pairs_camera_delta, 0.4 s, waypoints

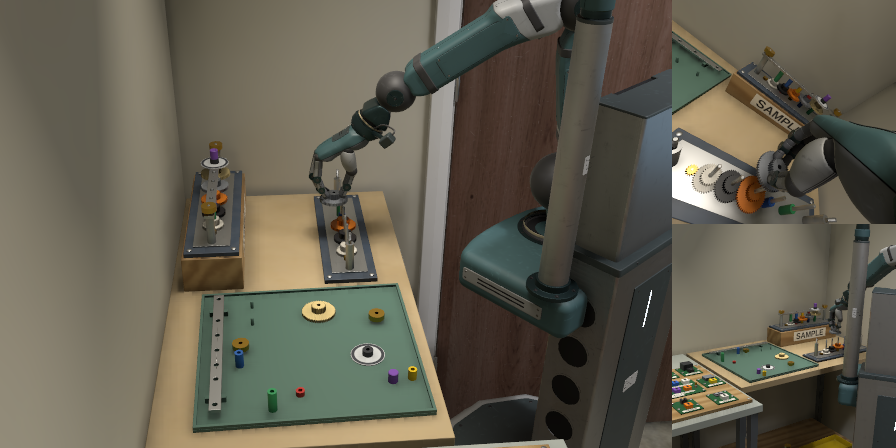R -4 -65 1586, 0 87 49, -99 -6 10, 16, tips 15 31 124, 24 61 125, 7 62 126. Base. Camera 1641, 0 -87 -49

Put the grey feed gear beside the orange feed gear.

position x=+16 y=-14 z=+42 rotation rx=+0.4 ry=+5.0 rz=+2.3 grip=-14 thumb thumb_x=+1 thumb_y=+10 thumb_z=-3 index index_x=-1 index_y=-5 index_z=-2 middle middle_x=+0 middle_y=-5 middle_z=-2
